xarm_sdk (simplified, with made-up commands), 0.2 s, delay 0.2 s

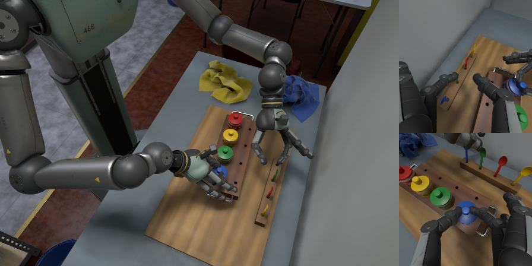R 578 -62 921, 42 58 -70, 81 -59 0, 11, tips 0 -14 144, 23 77 145, 0 14 145, -23 79 145. L 695 40 964, 48 -61 -63, -79 -62 0, 28, tips 0 24 145, 23 -102 129, 0 -22 147, -23 -103 129. Base. Camera 751 -401 1664, -33 46 -83, 81 59 1
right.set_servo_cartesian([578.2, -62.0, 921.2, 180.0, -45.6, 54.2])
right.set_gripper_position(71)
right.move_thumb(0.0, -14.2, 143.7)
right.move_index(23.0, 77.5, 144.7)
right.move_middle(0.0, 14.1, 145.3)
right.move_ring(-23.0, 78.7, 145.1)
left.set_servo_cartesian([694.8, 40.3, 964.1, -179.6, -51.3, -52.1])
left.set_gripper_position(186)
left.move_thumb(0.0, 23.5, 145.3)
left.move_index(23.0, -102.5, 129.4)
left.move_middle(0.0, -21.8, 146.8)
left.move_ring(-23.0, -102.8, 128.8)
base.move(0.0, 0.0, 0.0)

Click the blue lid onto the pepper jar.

right.set_servo_cartesian([577.3, -61.2, 929.9, 179.4, -45.4, 54.6])
right.set_gripper_position(0)
right.move_thumb(0.0, 4.4, 134.7)
right.move_index(23.0, 77.1, 144.9)
right.move_middle(0.0, -14.9, 130.3)
right.move_ring(-23.0, 78.0, 145.2)
left.set_servo_cartesian([693.3, 40.2, 965.1, -179.6, -51.3, -52.2])
left.set_gripper_position(185)
left.move_index(23.0, -102.6, 129.2)
left.move_middle(0.0, -21.7, 146.8)
left.move_ring(-23.0, -103.1, 128.5)
